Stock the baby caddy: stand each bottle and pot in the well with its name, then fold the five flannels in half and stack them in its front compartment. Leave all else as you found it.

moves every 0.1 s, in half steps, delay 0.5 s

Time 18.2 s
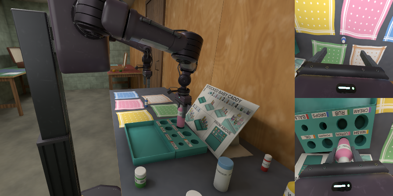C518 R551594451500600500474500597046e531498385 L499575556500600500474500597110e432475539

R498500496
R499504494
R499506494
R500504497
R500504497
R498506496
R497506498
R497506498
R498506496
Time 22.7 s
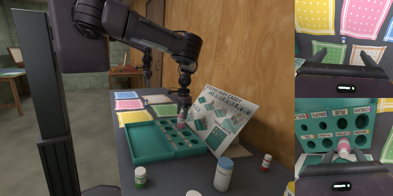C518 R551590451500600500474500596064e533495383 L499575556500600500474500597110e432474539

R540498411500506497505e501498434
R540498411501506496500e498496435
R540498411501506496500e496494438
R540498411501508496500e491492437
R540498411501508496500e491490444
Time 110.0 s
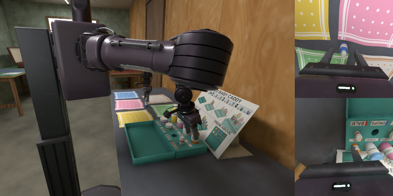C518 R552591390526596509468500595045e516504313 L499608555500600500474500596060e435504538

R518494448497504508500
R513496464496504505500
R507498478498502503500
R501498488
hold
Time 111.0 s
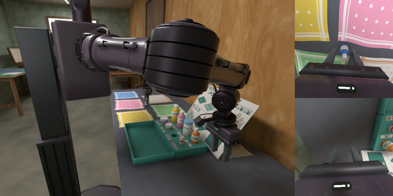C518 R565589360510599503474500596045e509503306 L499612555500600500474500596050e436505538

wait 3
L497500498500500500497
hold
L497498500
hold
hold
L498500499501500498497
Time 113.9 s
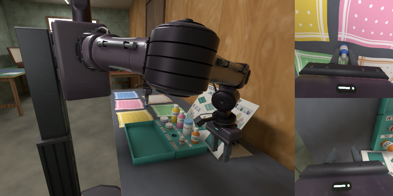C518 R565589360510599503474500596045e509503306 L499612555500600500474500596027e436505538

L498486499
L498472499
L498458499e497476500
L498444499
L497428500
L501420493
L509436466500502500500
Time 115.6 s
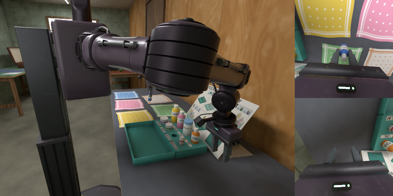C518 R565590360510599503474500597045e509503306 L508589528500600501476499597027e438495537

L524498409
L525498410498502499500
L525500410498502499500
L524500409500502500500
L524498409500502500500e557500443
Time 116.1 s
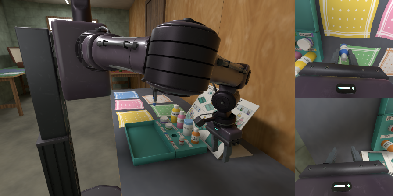C518 R565590360510599503474500596045e509503306 L515589502499600500479500598027e453493530

Re509498505 L525498410498504499500
L525498410
L524498409500502500500e553496427
L524500409500502500500e548492423
L526496409e543498419
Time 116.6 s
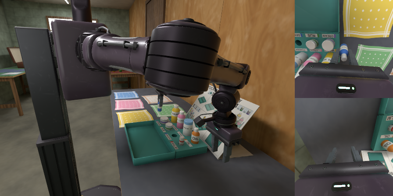C518 R565590360510599503474500596045e509503306 L523589477499600500480500598027e468494518

L524498409500502500500
L525498410500504500500
L524502412
L520512424500502497500
L514526440
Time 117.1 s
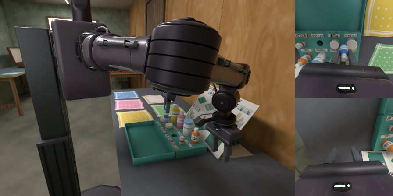C518 R565590360510599503474500596045e509503306 L531589451499600500483500598027e481493499

L508538468
L500544490
L497536500
L498524503
L496510502
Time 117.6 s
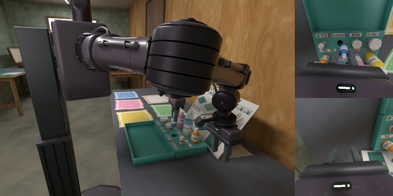C518 R565590360510599503474500597045e509503306 L538592429499600500485500599027e488498478

hold
L497498500
hold
hold
hold
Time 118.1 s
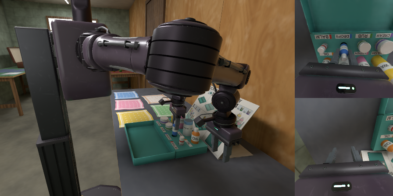C518 R565590360510599503474500596045e509503306 L538601427500600500485500599027e488504475

L497500500
L497504500
L496506502
L496506502
L496508502
L497508500
L497508500
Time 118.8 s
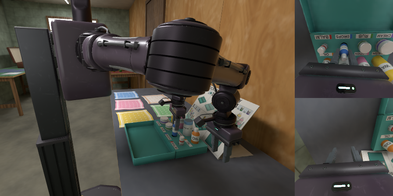C518 R565590360510599503474500596045e509503306 L538602427500600500485500599027e488504475

L494514501
L494518501
L497520500
L499520502
L497518500
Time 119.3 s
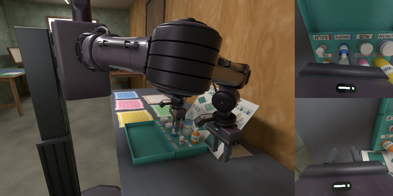C518 R565590360510599503474500596045e509503306 L538604427500600500485500599027e488506474

L496514502
L496508502
hold
hold
hold
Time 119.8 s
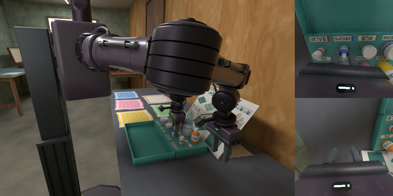C518 R565590360510599503474500596045e509503306 L538610427500600500485500599027e488509473

L499500502500500500517
hold
hold
hold
hold
L494498501
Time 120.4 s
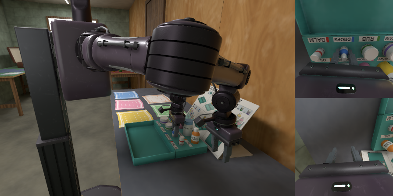C518 R565590360510599503474500596045e509503306 L538611427499600500485500599027e488510472

hold
hold
hold
hold
hold
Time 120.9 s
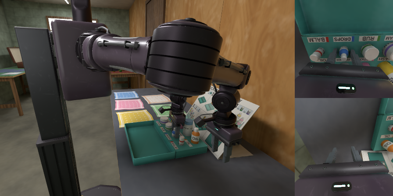C518 R565590360510599503474500596045e509503306 L538611427500600500485500599044e488510472

L498498503
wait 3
L496486502
L496472502
L496456502
L497442500
L497426500e501458506
L496416505500502500500e500446510
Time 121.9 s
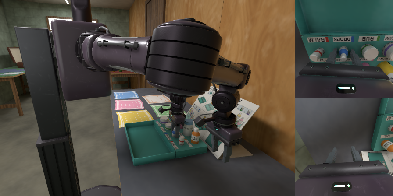C518 R565590360510599503474500596045e509503306 L538611428500600500485500599044e488510473

L488426521499510502500
R496498502 L480446538499518502500
R490496513499496502500 L475470557500526500500
R483494522499492502500 L472488567500530500500
R475492531499486502500 L471498572500532500500
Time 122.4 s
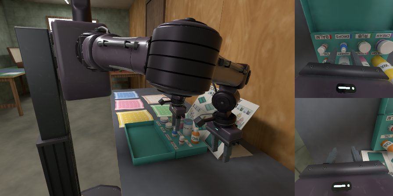C518 R565590360510599503474500596045e509502306 L538596428500600500485500599044e488499477

R466490542499482502497 L470500573500534500500
R458486553499476502500 L469498572500534500500
R450486563498472503500 L470496570500534500500e472480549
R447486570496470505500 L470498573502534501500e470478545
R446486575496468505500e542490544 L470498573500532500497e467482545
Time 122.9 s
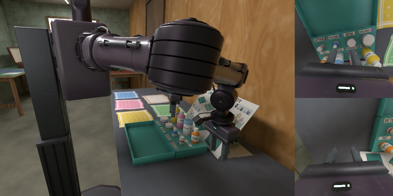C518 R562589363509600502470500595045e510502307 L533586441500600500507500600044e483492494

R449486577499466504500e544478550 L471498572500532500497e480494525
R449486577499466504500e545466559 L471498572500534500497e464486543
R451490578498468503500e546456567 L469496572498534499500
R452490580498468503497e545452582 L469496572500532500500
R455490579496468505500e541454586 L470498573500532500500
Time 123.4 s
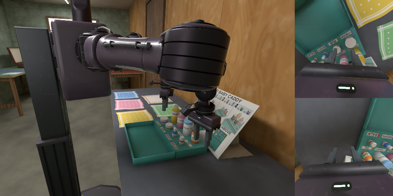C518 R550586380506600502447501585042e518501315 L525586461500600500539500592044e474487509

R459492577498468503500e535460589 L471498572500534500500
R464496578499468502500e529476586 L471498572500534500500
R466496578502468501500e521486586 L470498570500534500500
R468498579502468501500 L470498570500532500500
R470498580500466500500 L471498569500532500500e455512531
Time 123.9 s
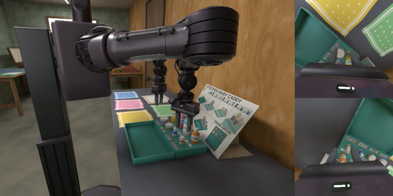C518 R537583401502600501423501563042e530490334 L517585481500600500566500575041e462483521

R470500580500466500500 L472498567501532498500e458516528
R474500581500468500500 L473498563503530500500e464506520
R477502581500468500500 L479496549500524500500e473508515
R477502581503468500500 L485498539500518500500e475516516
R478502582503466500500 L486498527500514500500e485512509
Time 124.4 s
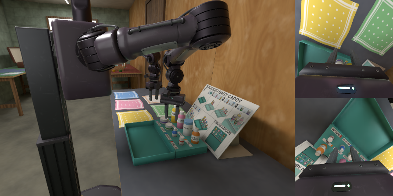C518 R528583423500600500407500537039e535485358 L510585501500600499586500551041e448481530

R480504581500468500500 L490498515502510501500e495504503
R480504576500470500500 L497498508
R484504569503472500500
R487502556503476500500
R488500544500482500500
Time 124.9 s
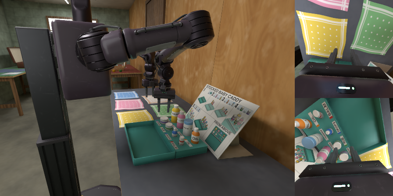C518 R521583446500600500400500506039e533485382 L504585515500600499596500529041e439484535

R491500531500488500500
R495500519501492498500
R497500508
R497498500502498501500
hold
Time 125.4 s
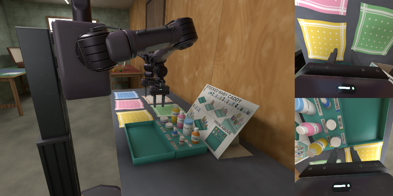C518 R517584466500600500402500479039e527486399 L504585517500600500597500526041e439484535

hold
hold
hold
R499500494 L498498496
L499498494
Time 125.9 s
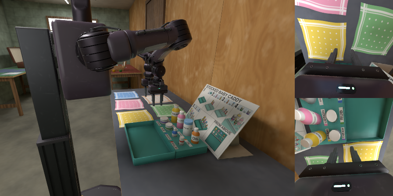C518 R516585470500600500404500474039e526487402 L504585517500600500597500526041e439484535

R499498494
hold
hold
hold
B497503500
B488510500
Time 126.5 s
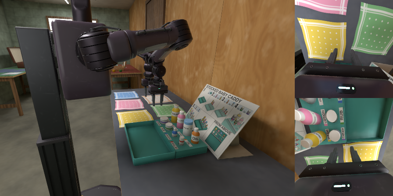C518 R516585469500600500404500474039e526487401 L504585517500600500597500526041e439484535

B476519500
R490496500500500497500 B465528500
R487494500 B459533501
B459533501
L500500500 B465528501
B475521500
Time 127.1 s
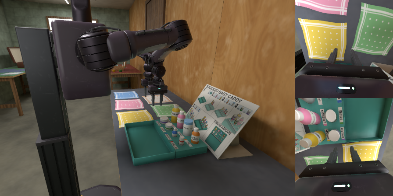C518 R513585470499600500403499474039e520487403 L501585517499600500597501526041e432484537

B487511499
hold
L505498494500500500500
L498498496
hold
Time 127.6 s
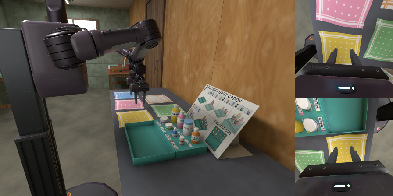C518 R484584477501600500404501473039e495487409 L472584524500600500596500526041e408484542

hold
hold
hold
hold
hold
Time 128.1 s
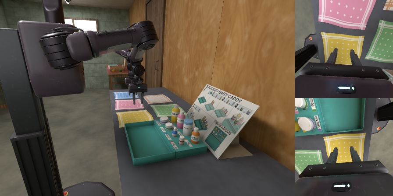C518 R485585477500600500403500474039e494487409 L473585524500600500597500526041e407484543

R500500497 L500500497
R497510498 L497510498
R497524498 L496524499
R500540497 L498540499
R502552497 L500552497
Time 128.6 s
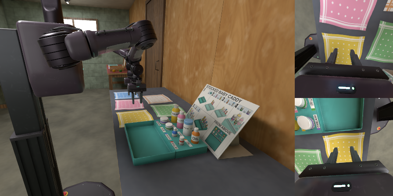C518 R484585477500600500404500474039e494487409 L472585524500600500596500526041e406484543

R502560494 L498560496e518540499
R501562496 L497562498e514546501
R500564497 L497562498
R500564497 L497562498
R501560496 L498560496
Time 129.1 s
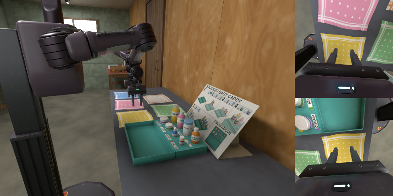C518 R484592477500600500404500474039e494492411 L471592524500600500596500526041e409488543

R501554496 L500554497
R500542497 L500542497
R500530497 L498528499
R500518497e493508512 L498518499
R500512497e494504508 L497512498
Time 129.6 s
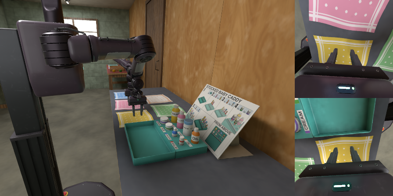C518 R484610477500600499404500474039e493503414 L471610524500600500596500526041e413499542

R500508497 L497508498
R500508497 L500508497
R500510497 L500510497
R500508497 L498508499
R500504497
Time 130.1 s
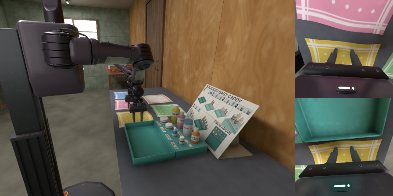C518 R485619477500600500404500474039e491507416 L471619524500600500596500526041e415504541

L498500499500500500497
hold
hold
L498500499500500500509
hold
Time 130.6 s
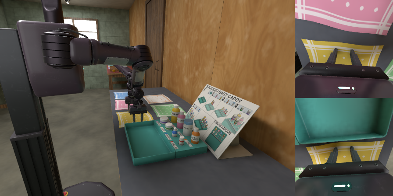C518 R485622477500600500404500474039e491509416 L471622524500600500596500526041e415505541

hold
hold
hold
hold
R498502499 L497502498
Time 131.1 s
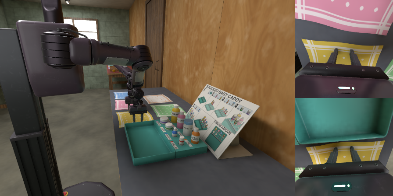C518 R485622477500600500404500474039e491509416 L471622524500600500597500526038e415505541

R498504499 L497504498
hold
hold
R500504497500500500495 L498504499500500500495
hold
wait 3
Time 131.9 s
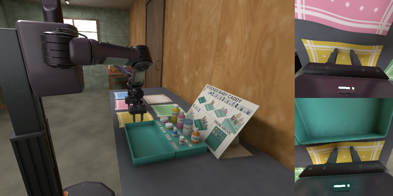C518 R485622477500600500403500474039e491509416 L471622524500600500597500526040e415505541

hold
R500504497500500500494 L498504499500500500494
hold
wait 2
R500504497501500498495 L497504498500500500495
hold
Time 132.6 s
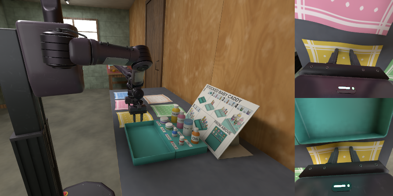C518 R485622477500600500403500474030e491509416 L471622524500600500597500526030e415505541

hold
R500504497
R500504497500500500494 L498504499500500500494
hold
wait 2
R501504498500500500495 L498504499500500500494
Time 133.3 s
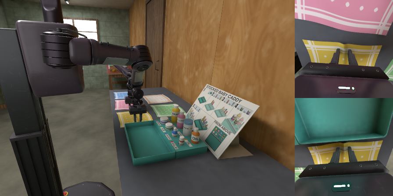C518 R485622477501600500404501474025e491509416 L471622524500600500597500526026e415505541

hold
hold
hold
R500504497501500498495 L497504498500500500495
hold
hold
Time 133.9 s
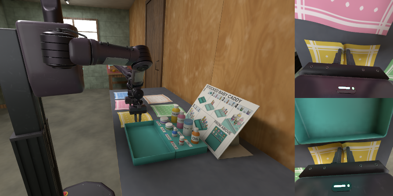C518 R485622477500600499404500474015e491509416 L471622524500600500597500526015e415505541

hold
R500504497500500500497 L497504498500500500497
R500504497500500500497
R501504498500500500497
hold
L498504499499500502495
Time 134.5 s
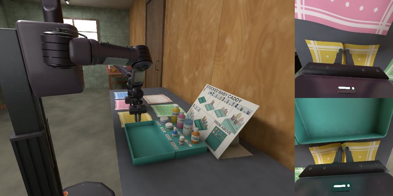C518 R485622477501600500404501474011e491509416 L471622524501600500597499526010e415505541

hold
hold
hold
hold
hold
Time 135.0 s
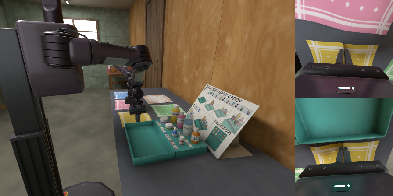C518 R485622477500600499403500474002e491509416 L471622524500600499597500526002e415505541

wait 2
R501494498 L498496499
R501484498 L498484499
R500472497 L498470499
R497462495 L498460496e498476503
R498456496 L498456496
R497454498 L497456498
R498454499 L498456499
R500456497e502470497 L498456499
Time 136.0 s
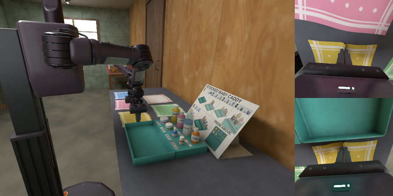C518 R485619477500600500404500474002e492507415 L471619525500600499597500526002e414504542

R500456497 L500454497502500501500
R498456496 L500454497
R498456496 L500454497
R498456499 L497456498
R500456497 L498456499
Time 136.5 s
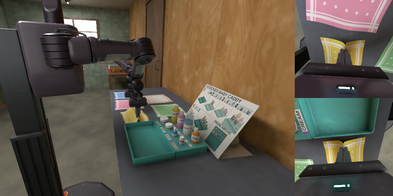C518 R485607477500600500403500474002e493500413 L471607524500600499597500526002e411497543

R497456498 L498456499
R498456496 L498454496e497476498
R500456497 L500454497
R501456496 L500456497
R501456493e498472493 L501458493
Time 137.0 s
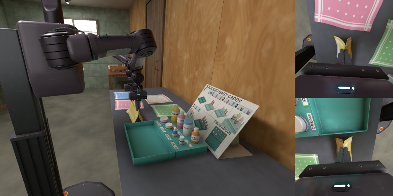C518 R485595477500600500404500474002e494493411 L471595524500600500597500526002e407492544

R504458485 L504460485
R510466475 L511464476
R518478461 L518476461
R524486450 L524486450
R527494443 L527494443
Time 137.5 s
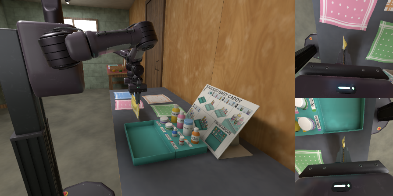C518 R485582476501600500403500474002e494485408 L471583524500600500597500526002e405486544

R527498440 L528498438
R527500440e514494447 L528498438e548496472
R527498440e509492446 L529498441e549494470
R527498440e509494446 L529498441
R528500438 L528498438
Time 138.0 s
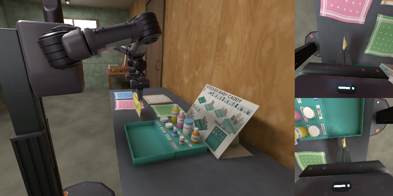C518 R490577466500600500403500474002e498482397 L477577514500600500597500526002e412484540

R528500438 L528500438
R527498440 L530500440
R527498440 L529498441
R527498440 L526498441
R527498440e495496448 L529498441e541486448
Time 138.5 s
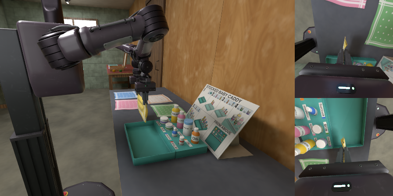C518 R498577450500600500404500474002e501480381 L485577497500600500597500526002e425483532

R526498441e493496451 L529498441e539480444
R527498440e493502451 L529496441e537494447
R529500441e492504453 L527498443
R526500444e490504454 L527500443
R526498444e489504459 L526500444
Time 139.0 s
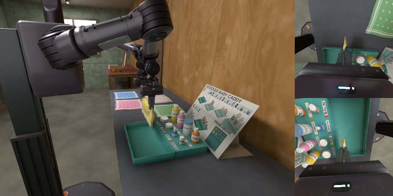C518 R507577433500600500404500474002e501480365 L494577481499600500597501526002e437483521

R524496450e490506461 L523498449
R519498456e490506467 L519498456
R516500464e492502478 L516498464
R512498472 L512498472
R508496481 L508498481
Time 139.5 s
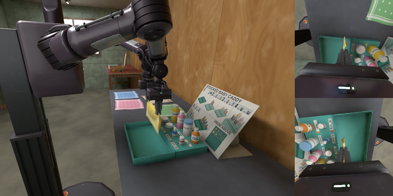C518 R515577417500600500404500474002e498480350 L502577465499600500597501526002e446483507

R504498485 L504498488
hold
R498498499 L498500499
hold
hold
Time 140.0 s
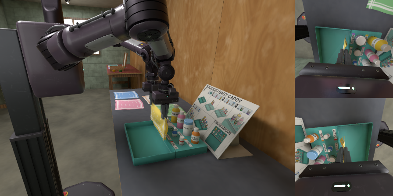C518 R520577408500600500404500474002e496481343 L507577455500600500597500526002e450484497

hold
hold
R496498502 L495498503
R495498503
L495498503
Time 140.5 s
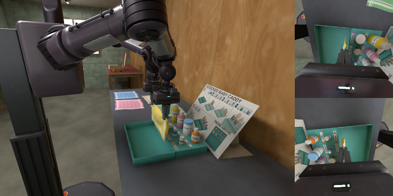C518 R521577407500600500404500474002e495481342 L508577454500600500597500526002e451484496

hold
hold
hold
hold
hold
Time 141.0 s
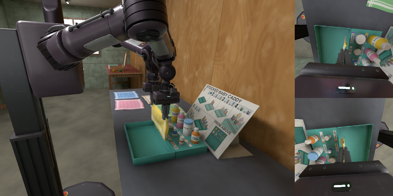C518 R520577407500600500404500474002e495481342 L508577455500600500597500526002e451484497

hold
hold
hold
R500508503501500498500 L499508502500500497500
R503518502 L503518502
